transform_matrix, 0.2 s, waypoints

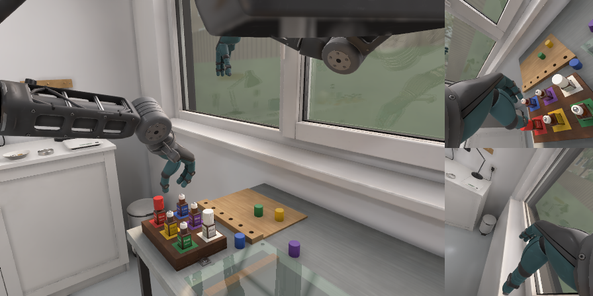R 671 -44 420, 0 0 -100, 100 1 0, 96, tips 15 -12 123, 21 106 124, 4 106 125, -13 107 122. L 363 182 152, 30 23 -93, -60 80 0, 38, tips 15 -20 124, 24 -73 125, 6 -73 125, -10 -41 66. Camera -325 234 432, 93 -25 -27, -26 -96 -3
right matrix: -0.008 1.000 -0.004 0.671 1.000 0.008 0.000 -0.044 0.000 -0.004 -1.000 0.420; gripper: 0.096; thumb: 0.015 -0.012 0.123; index: 0.021 0.106 0.124; middle: 0.004 0.106 0.125; ring: -0.013 0.107 0.122
left matrix: -0.741 -0.602 0.299 0.363 -0.557 0.799 0.226 0.182 -0.375 0.001 -0.927 0.152; gripper: 0.038; thumb: 0.015 -0.020 0.124; index: 0.024 -0.073 0.125; middle: 0.006 -0.073 0.125; ring: -0.010 -0.041 0.066

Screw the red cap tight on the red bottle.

right matrix: -0.006 1.000 -0.003 0.672 1.000 0.006 -0.001 -0.045 -0.001 -0.003 -1.000 0.421
left matrix: -0.452 -0.879 0.154 0.374 -0.833 0.478 0.281 0.192 -0.320 -0.001 -0.947 0.148; gripper: 0.039
